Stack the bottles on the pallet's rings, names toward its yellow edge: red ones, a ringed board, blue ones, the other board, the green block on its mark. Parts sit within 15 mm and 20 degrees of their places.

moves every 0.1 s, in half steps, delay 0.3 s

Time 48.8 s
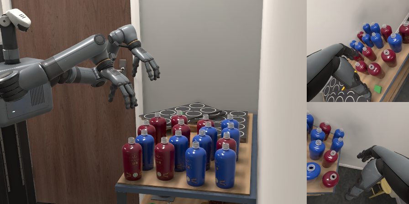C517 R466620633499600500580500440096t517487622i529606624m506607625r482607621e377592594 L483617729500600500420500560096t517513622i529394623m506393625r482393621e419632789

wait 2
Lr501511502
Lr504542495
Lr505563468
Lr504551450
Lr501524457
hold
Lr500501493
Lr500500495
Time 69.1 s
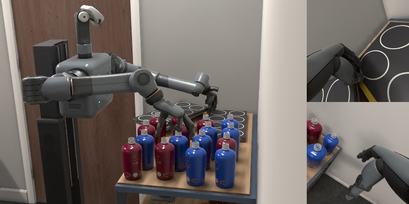C517 R515636586500600500598500480096t517487622i529606623m506607625r487540567e401593585 L576691823500600500451500413017t515470624i525436625m506435625r487460567e474638820

L492506511
hold
Lt499500500
Lt498501500i500499500
L501500501t498507500i501494500m500494500
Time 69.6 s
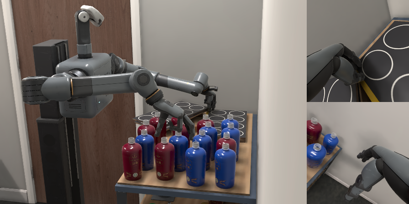C517 R515637586500600500598500480096t517487622i529606623m506607625r487540567e400593585 L575691825501600500454500411019t518472624i525436625m506435625r487460567e473637821

L507492501t498513500i501489500m500489500
L508470500t499513499m500491500
L504446499t500505500m500495500
L501440499t501500500e502472510
L500454500t501498500
L500474500
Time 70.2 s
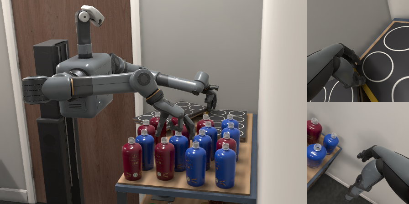C517 R515637586500600500598500480096t517487622i529606623m506607625r487540567e400593585 L576687825500600500454500411041t516484623i526426625m506426625r487460567e474635821

L501490501t500499500
hold
L500500500
Li500501500m500501500
L496502499t500494500i499507500m500507500
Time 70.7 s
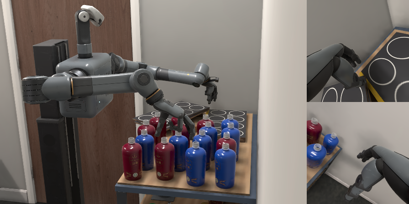C517 R515637586500600500598500480096t517487622i529606623m506607625r487540567e400593585 L576679825500600500454500411040t517482623i526425625m506425625r487460567e474632822

L489508497500502500500t500489500i499511500m500511500
L483512497500504500500t500494499i500503499m500503499
L480514497500506500500t501483496i499508498m500508497r500500497
L480514497500506500500t500498500i500503500m500503500r500501500
L480514497500506500500t500500501r500500501
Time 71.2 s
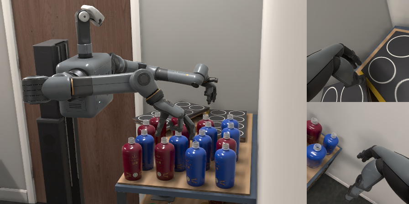C517 R515637586500600500598500480096t517487622i529606623m506607625r487540567e400593585 L574680825500600500452500412024t517474623i525433625m506433625r487460567e472632824

L480514497500506500500t500497500i500502500m500502500r500500501
L483512497499504501500t502481494i499510497m500509496r500500498
L489508497499504501500t500501500i500499500m500499500r500499500
L496504499500502500500t499508502r500500501
hold
